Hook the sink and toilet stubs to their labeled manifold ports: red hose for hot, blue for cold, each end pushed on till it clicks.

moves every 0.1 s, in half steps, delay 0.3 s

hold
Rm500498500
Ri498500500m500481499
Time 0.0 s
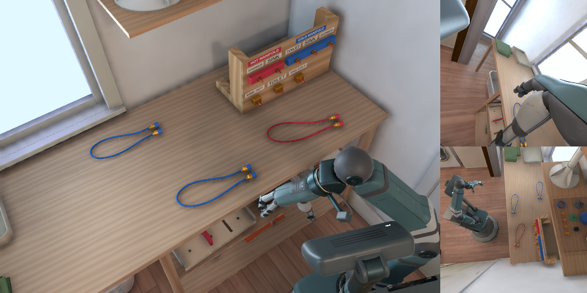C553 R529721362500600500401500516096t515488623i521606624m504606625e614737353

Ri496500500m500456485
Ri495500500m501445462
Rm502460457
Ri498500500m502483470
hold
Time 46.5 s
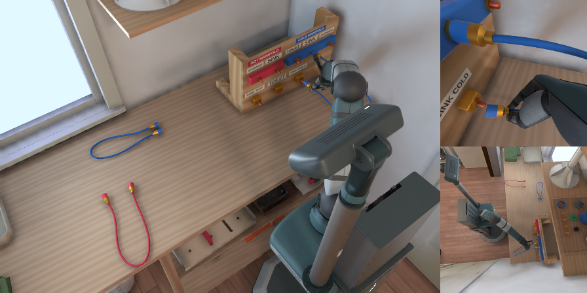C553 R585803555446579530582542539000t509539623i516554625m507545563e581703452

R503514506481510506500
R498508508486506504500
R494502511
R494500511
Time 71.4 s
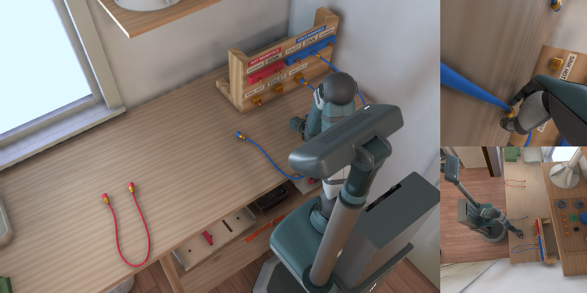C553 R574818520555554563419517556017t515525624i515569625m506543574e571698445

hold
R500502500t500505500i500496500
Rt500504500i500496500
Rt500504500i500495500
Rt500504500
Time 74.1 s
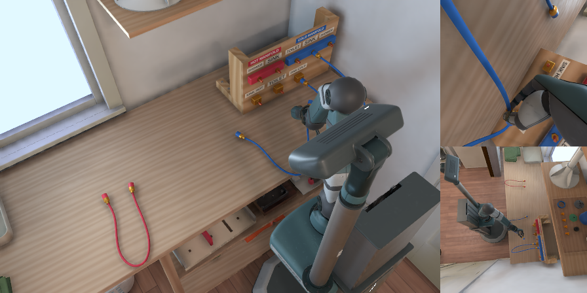C553 R575800525556542571418541540000t516537624i516559625m506545563e572689430

R512440542494480472500
R512444538493480471500
R510450532494478472500t501516494i503483494
R509460525495478470500t501519493i503480492
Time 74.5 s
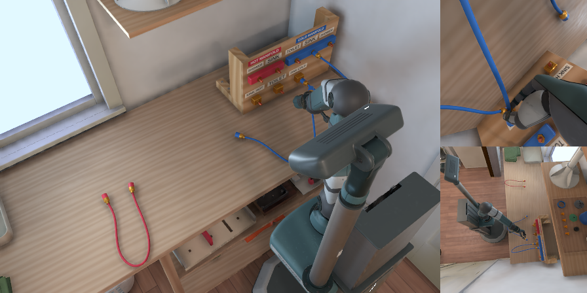C553 R577787534553533578424560526000t516537624i516559625m506545563e572687425

R510468516495478470500t501522491i504477490
R506476510496478473500t502525489i505474488
R504482505496478473500t503527487i506471486
R505484503494476472500t503528486i504469484
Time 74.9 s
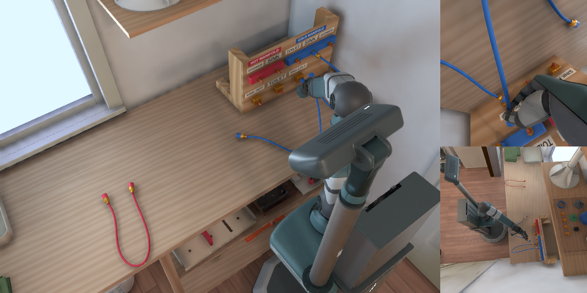C553 R579778540545525585437577511000t516537624i516559625m506545563e573687424

R502486505494476472500
R495488513495476475500
R489492521496478478500
R484494530499484486500
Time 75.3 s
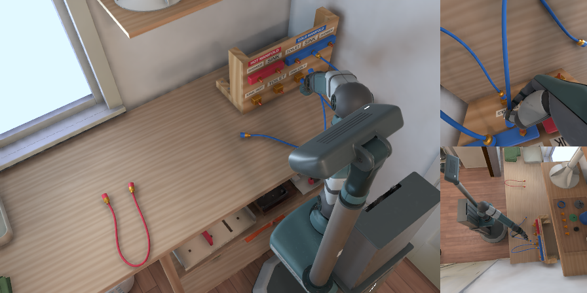C553 R579774541534520592453588498000t517538623i516559625m506545563e573686422

R484496526499490493500
R491500513
hold
hold
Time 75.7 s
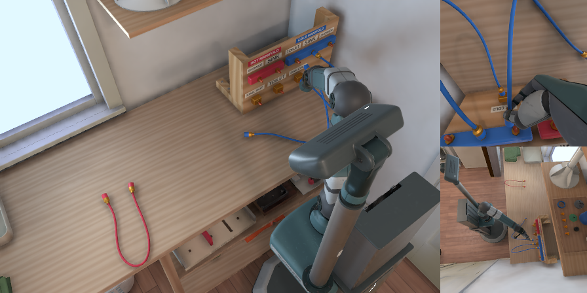C553 R576773547524519595464593491000t517538623i516559625m506545563e573688426

hold
hold
hold
hold
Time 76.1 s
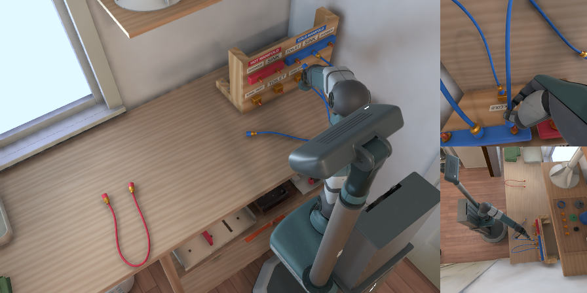C553 R575773547524519595464593491000t517538623i516559625m506545563e572688426

hold
hold
hold
hold
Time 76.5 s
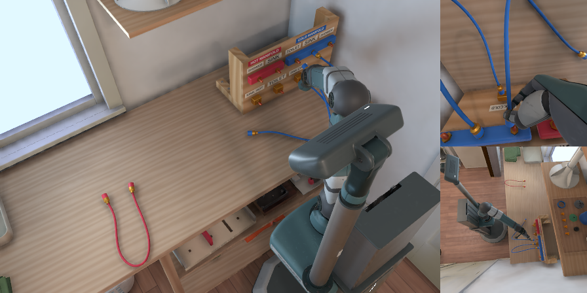C553 R575773547524519595464593491000t517538623i516559625m506545563e572688426

hold
hold
hold
hold
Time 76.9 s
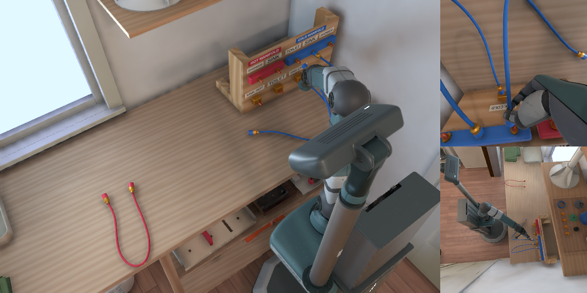C553 R575773547524519595464593491000t517538623i516559625m506545563e572688426

hold
hold
hold
hold
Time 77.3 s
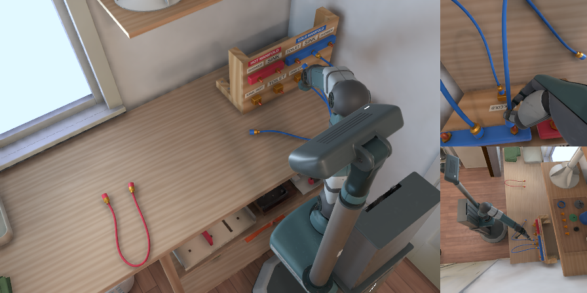C553 R575773547524519595464593491000t517538623i516559625m506545563e572688426

hold
R499498502498498499500
R498496508493492492500
R495492513489486487500
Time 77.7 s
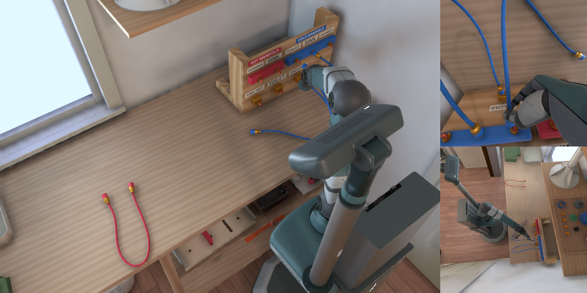C553 R575773547524519595464593491000t517538623i516559625m506545563e572688426

R496492516486482484500
R494492515486482484500
R493494517491488491500
R492498516
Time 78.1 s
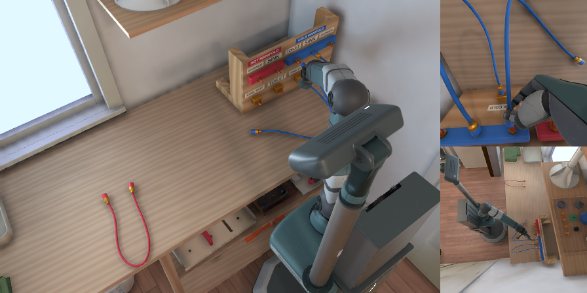C553 R574772549517524596473595481000t517538623i516559625m506545563e572688428

R492500516
R491498518500498500500
R490496519
R488496523500498500500
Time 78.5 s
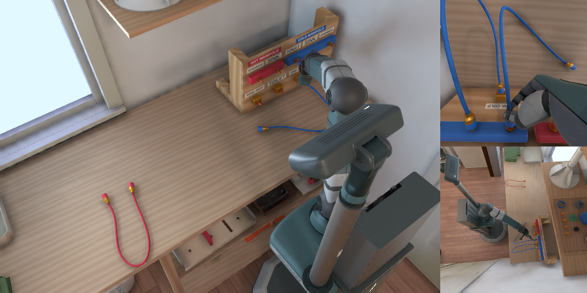C553 R572771552513527595478595476000t517538623i516559625m506545563e572690431

R486494527
R487494525
R495496509
R505502496
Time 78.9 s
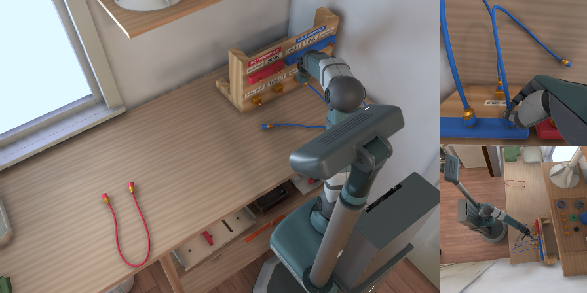C553 R571771556512528595479594475000t518539623i516560625m506545563e572691434

R505502494
R503500495
hold
hold
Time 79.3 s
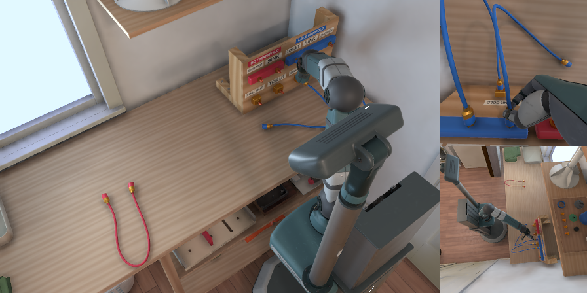C553 R571771555511528595479595475000t518539623i516560625m506545563e571691433

R499498497t501524490i506471487
Rt499510496i503485494m500499505
R499498497t497494500i500500499m500497507
R497498494501502503500t497488501i499506500m500499506
R487494477501506507500t497487501i499507500
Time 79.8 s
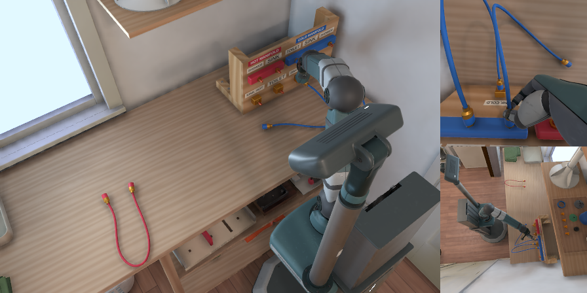C553 R570771555512527595479595475000t518539623i515560625m506544564e571691433

R480492460501514514500t499491501i500506500m500500502
R476496460500526525500t500497500i500502500m500500502
R476502469500536534500m500500502
R479506480500540538500t500501500i500499500m500500502
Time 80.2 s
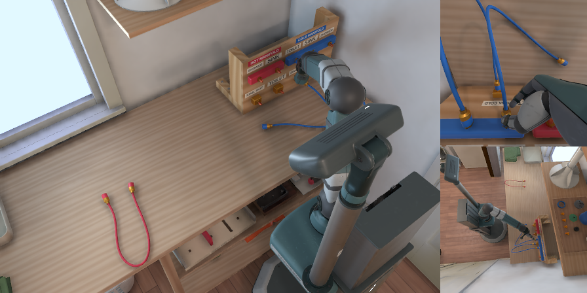C553 R569770552514527595474594477012t515527624i515566625m506543570e571690431

R483506484498542538500m500500502
R486506488498542538500
R486510488500542538500m500501502
R484514487500542538500m500501501
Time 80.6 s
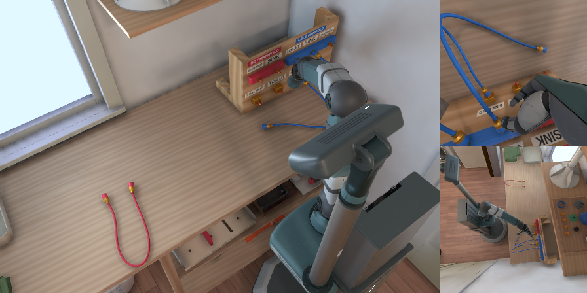C553 R565771545531533589447584488014t515526624i515567625m506543572e570688426

R483516484497540539500
R481520481497540539500
R480522478499540540500
R479526475499540540500
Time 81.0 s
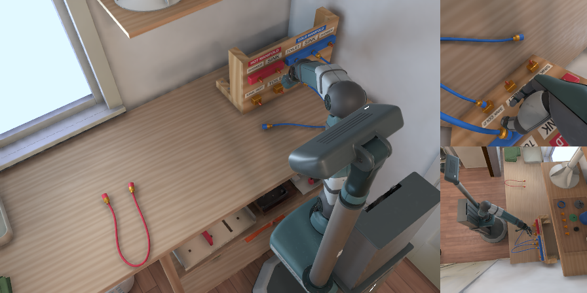C553 R563774541547547575422562511014t515527624i515567625m506543574e569687425

R475530474497538539500
R473536470496538541500
R474538468496538541500
R473540465498538542500
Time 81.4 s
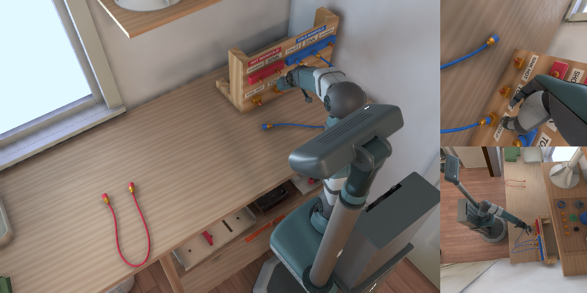C553 R559780537551561561414540532014t515527624i515567625m506543574e569687424

R473540465497538544500
R477538467496538543500
R479534471496538543500
R482530475496538541500
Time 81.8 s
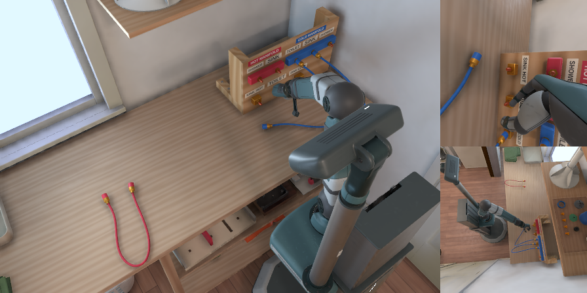C553 R553790528543579544420511559014t515527624i515567625m506543574e568687424

R484528478496536541500
R488526480496538541500
R490522484494538542500
R493518487494538542500
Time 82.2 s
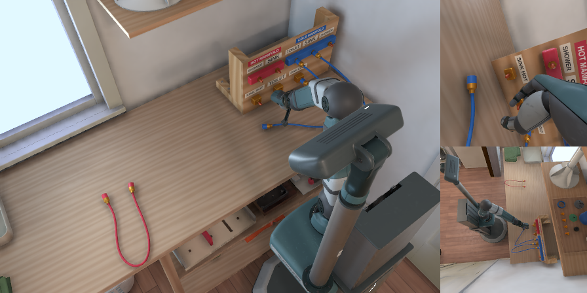C553 R548797522526591531440490579014t515527624i515567625m506543574e568687425

R495516488496538541500
R497514492496538541500
R497518492496536543500
R494524495496536543500
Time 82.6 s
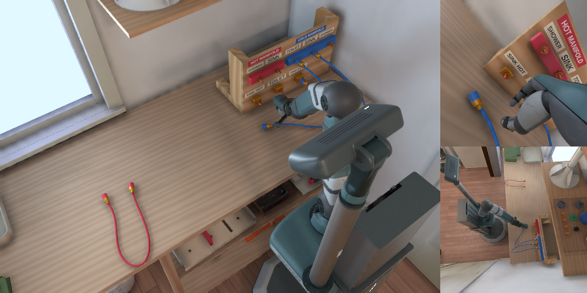C553 R546802518503597523470479593014t515527624i515567625m506543574e567688426

R491530495496534541500
R488536498497524532500
R486538501499514520500
R490526502500506509500
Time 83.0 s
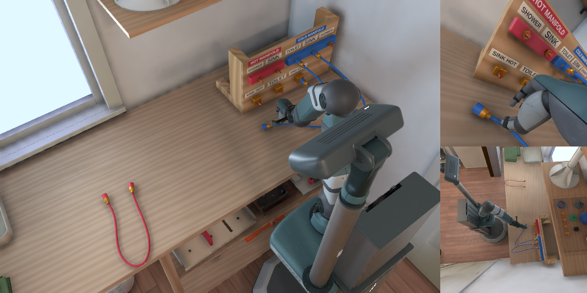C553 R544806517482596522499477597014t515527624i515567625m506543574e567689429

hold
hold
R500498500500500500500
R497502501
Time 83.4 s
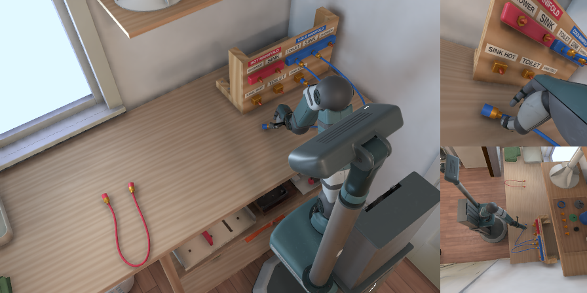C553 R541812517471593523511479597014t515527624i515567625m506543574e565693436

R491508500504498502500
R485518499506496501500
R486526501
R490528506502498501500
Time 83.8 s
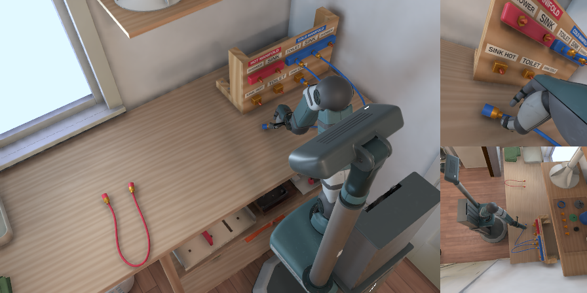C553 R540813517471592524511478597014t515527624i515567625m506543574e565693437

R495518504
hold
hold
hold
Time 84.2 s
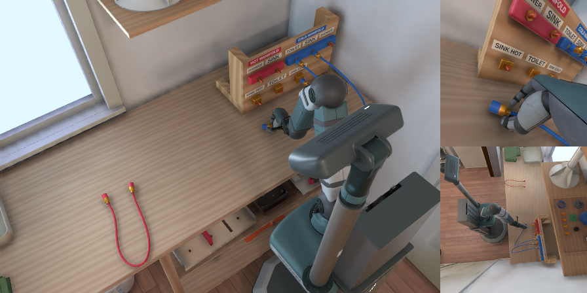C553 R538817518470592525510476597012t515528624i515567625m506543574e563696442

Rt500502501i500496500
hold
Rt500503500i500495500
Rt499504500i500495500
Rt499504500i500495500
Ri500495500
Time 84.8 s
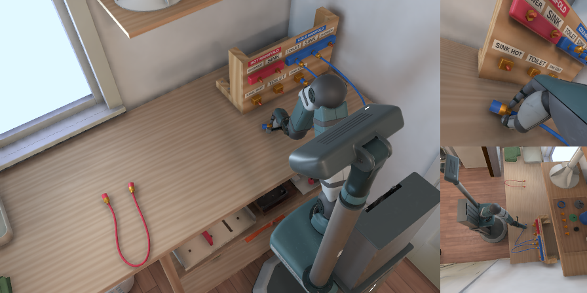C553 R538817518470592525509476597009t516530624i515564625m506543574e563696442

Rt500504500i501495500
Rt501510497i502489496m500500499
Rt502521491i504479490m500500497
Rt503530485i506471484
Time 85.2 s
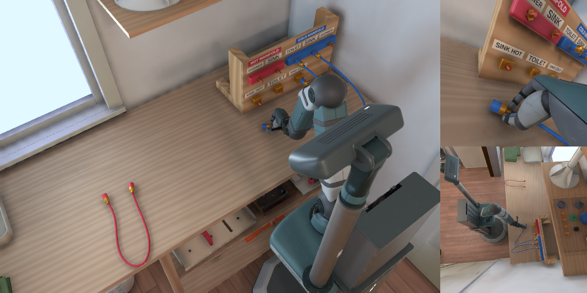C553 R538817518470592525509476597003t516533624i516559626m506544574e563696442

R501488503499502502500t502528488i505473487m500500497
R504466502495506504500t502521493i504480492m500500497
R507456504488510510500t501514496i503486495m500500497
R509466505484516514500m500500497
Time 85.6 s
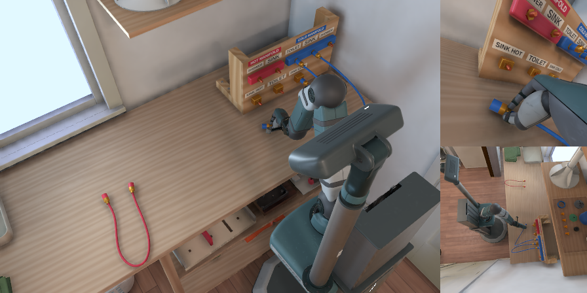C553 R538818518470592525509476597000t516535624i516557625m506544572e563697442

R513480509480520517500t501515495m500500497
R517490511478524516500i501485494m500500497
R523492517478524516500
R531492523479526514500m500500497
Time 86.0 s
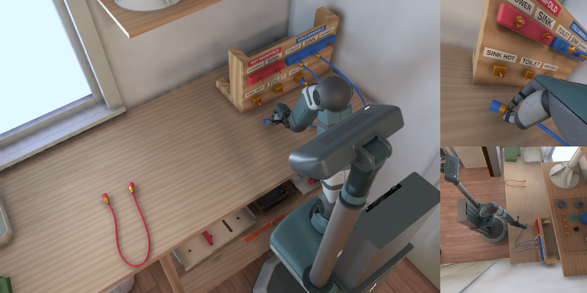C553 R539811518465591521518485597000t516535624i517557625m506544568e565692435

R542488531481526510500
R555484538480526508500
R561484543480528508500m500501499
R563484544482528509500
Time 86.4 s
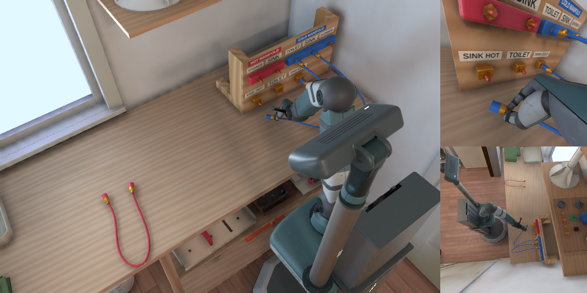C553 R543809522458590513537503593000t515535624i516557625m507544565e567692434

R556486539482528509500
R546488529481528510500
R535492519481528510500
R524496510481528510500
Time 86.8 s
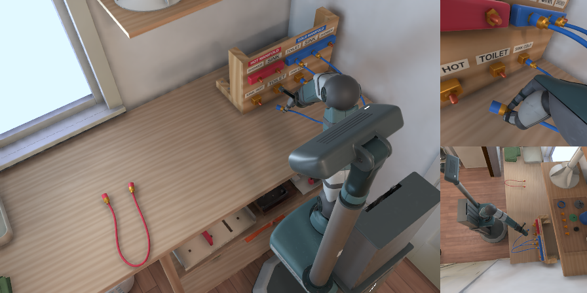C553 R556805531454588509556521580001t515535624i516557625m507545563e571693438

R514498507481526510500
R507498508481526510500
R499500515484522510500
R488502527488514505500
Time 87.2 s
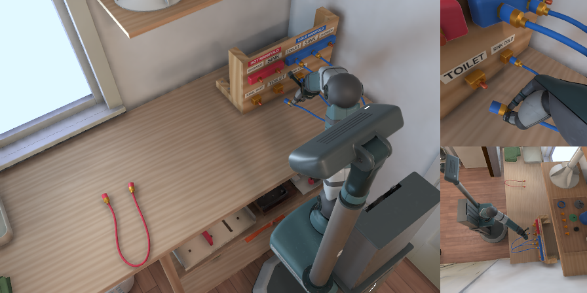C553 R562803535448585506568538563001t515535624i516557625m507545563e573695441

R486500527494508503500
Rt502517494i503483494
R499498502500500500500t502515495i503485495
hold
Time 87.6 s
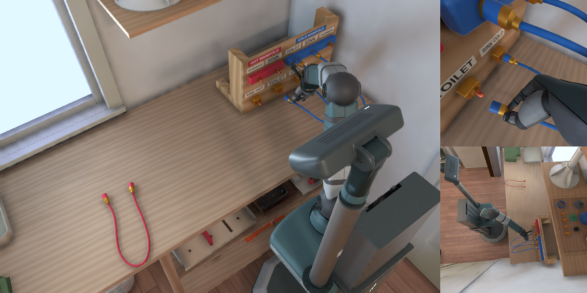C553 R561803538444583505573547549001t515535624i516557625m507545563e573698445

hold
Ri502484494
hold
hold
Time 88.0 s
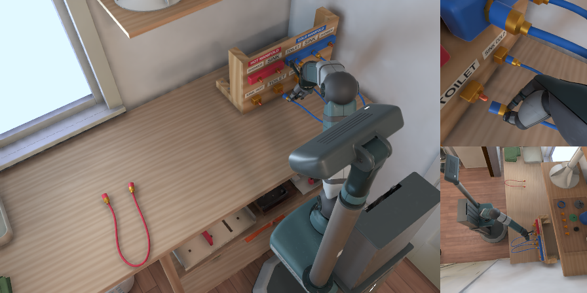C553 R561803540443582505574548547001t515535624i517557626m507545563e572699447

hold
hold
hold
hold
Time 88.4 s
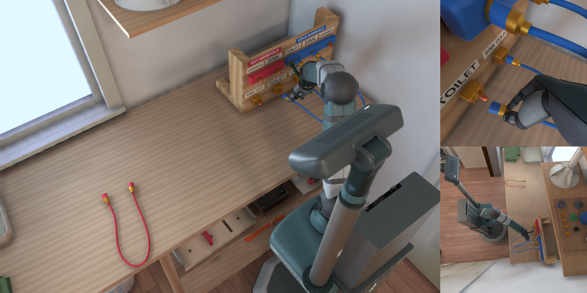C553 R561803540443582505574548547001t515535624i517557626m507545563e572699447

hold
R499500502494510503500
R498502504487522507500
R497502505485526508500
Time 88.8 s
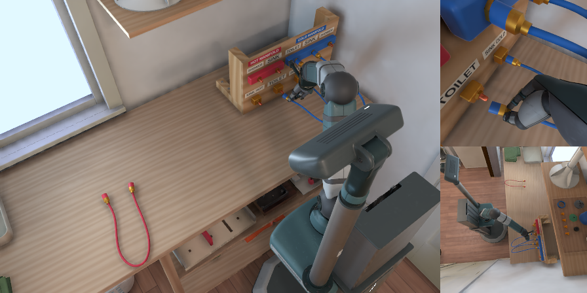C553 R561803540443582505574548547001t515535624i517557626m507545563e572699447

R497500505486524506500
R493500512489514503500
R488500519
R486500522
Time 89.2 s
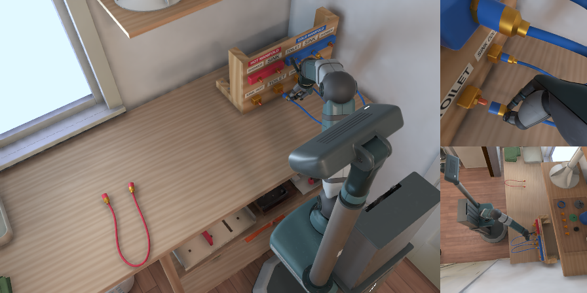C553 R560803541440580506578556529001t515535624i517557626m507545563e572701449

R487498520502498501500
R484500518
R479498518500496500500
R476498519t504518494i502481492
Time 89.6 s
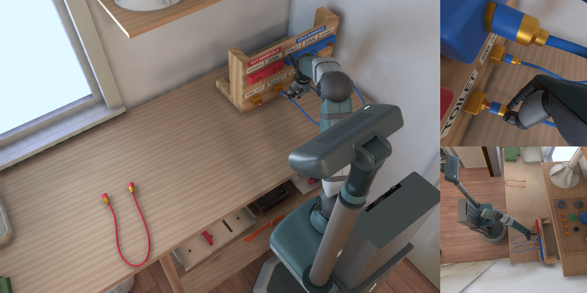C553 R557803545440580506578557527001t514535624i517557626m507545563e571704453

R478500516502496501500t505521492i503477490
R494502503503500499500t506523491i505474488
R505504494503502499500t507524489i506470486
R506504492502502501500t507528487i506468484
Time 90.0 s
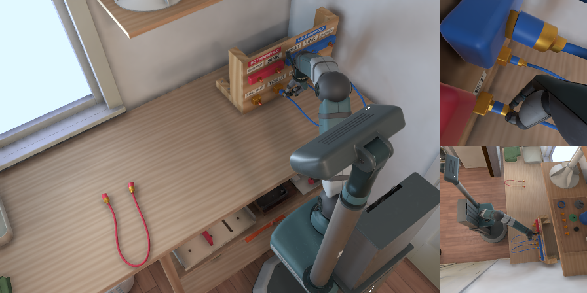C553 R556803547440580504577557528000t511538623i515559626m507545563e570706455

R504502493500502500500t507530486i506467483
R504500497
hold
hold
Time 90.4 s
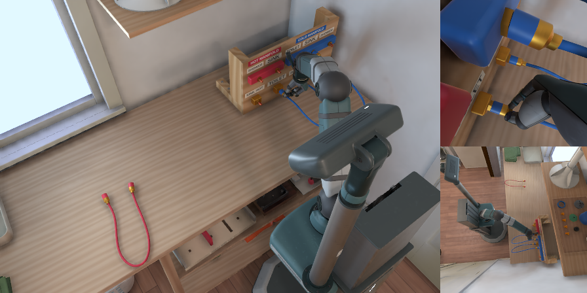C553 R556803546440580506578557527000t513537624i516557626m507545563e570705454

R502500496
hold
R495508497t505522490i504477488
hold
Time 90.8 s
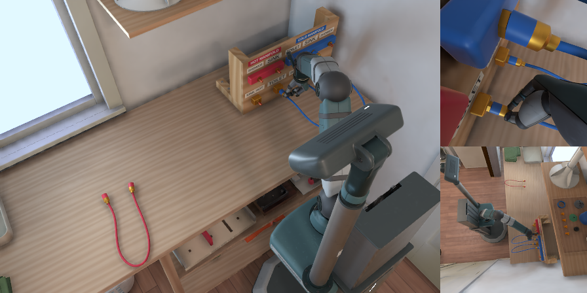C553 R557802547440580506578557527000t513542622i517552624m507545563e571704453

Rt505523489i504475487
Rt505524488i505474486
Rt504518492i503481490m500500502
R494506499t503502498i500498497m500499505
Rt502488501i498512500m500500508
R496504500t502484502i498515501
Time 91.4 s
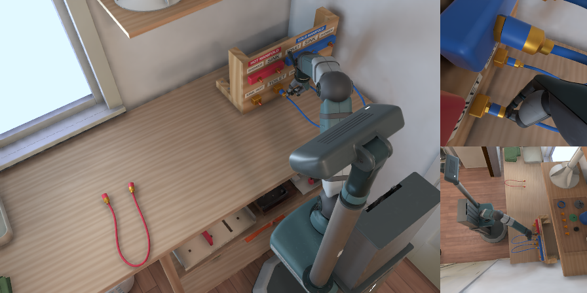C553 R558802547440580506578557527000t513542623i517551625m507545563e571704453

R502496496t502483503i498516502
R508486493t501488501i499508501m499500502
R506476485503496499500t500497500i500502500
R498470478505488498500t500502500i500499500
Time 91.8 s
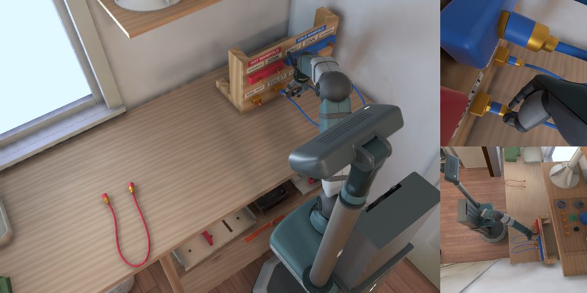C553 R557802546440580506578557527012t515528624i515566625m507545571e571704453

R476466469509476496500m500499501
R452464459512466495500i500499500
R429466451513456493500m500499501
R416470449514450491500m500500501
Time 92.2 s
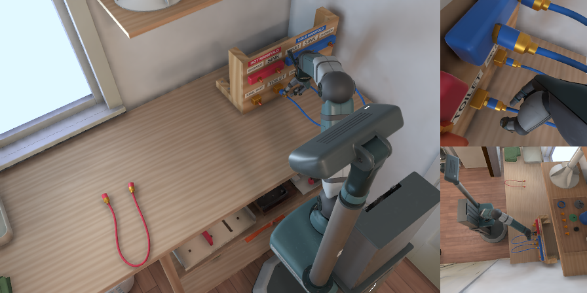C553 R557797543441580504577555534016t516525624i515568625m506545572e571701449

R410476448516448490500m500500501
R408480447516448490500
R405486448516448490500
R405492448518448491500
